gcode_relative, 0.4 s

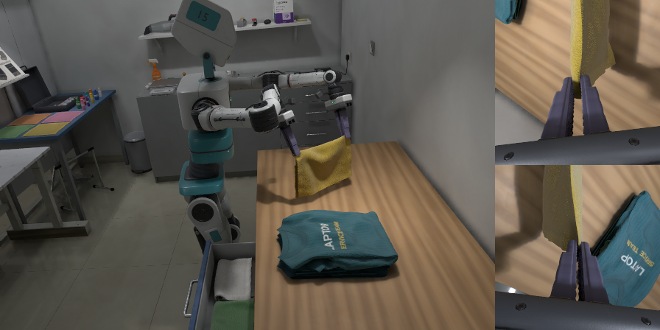R 390 -248 1038, 31 -31 -90, 38 -82 42, 4. L 624 -128 1038, 12 -41 -90, -43 80 -42, 11. Base. Camera 188 -1645 1697, 0 90 -44, 99 -5 -9

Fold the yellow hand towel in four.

T1 G91 G1 X0.0 Y0.0 Z0.0 A0.0 B0.0 C0.0 S0.0
T2 G91 G1 X0.0 Y0.0 Z0.0 A0.0 B0.0 C0.0 S5.6
